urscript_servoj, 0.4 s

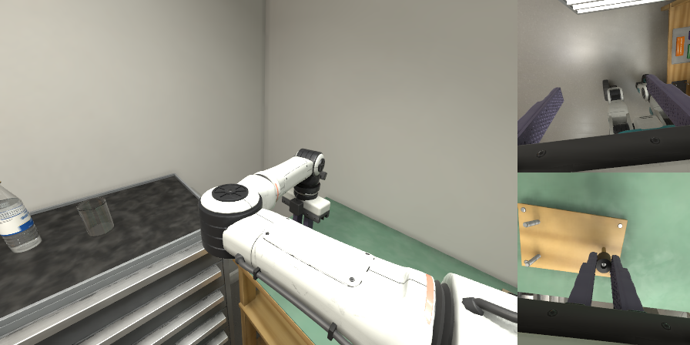R joints 88 -13 93 90 92 87 14, 443 -475 92, 0 0 -100, -100 1 0, 21. L joints 125 39 -99 102 -60 98 -117, 409 163 316, 0 0 -100, 0 -100 0, 128. Torso joints 404. Base. Head -40 25. Camera 141 -59 556, 70 -58 -42, -64 -77 0
servoj([1.5387, -0.2337, 1.6169, 1.5715, 1.5979, 1.5209, 0.2437]) # right
rq_move(214) # right
servoj([2.1877, 0.6734, -1.7206, 1.7726, -1.0528, 1.7105, -2.0405]) # left
rq_move(0) # left
set_torso([0.404])
set_base([0.000, 0.000, 0.0000])
set_head([-0.6958, 0.4373])

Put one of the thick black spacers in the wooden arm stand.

servoj([1.4729, -0.2321, 1.6644, 1.5610, 1.6656, 1.4521, 0.2446]) # right
rq_move(254) # right
set_base([0.000, 0.000, -0.0002])
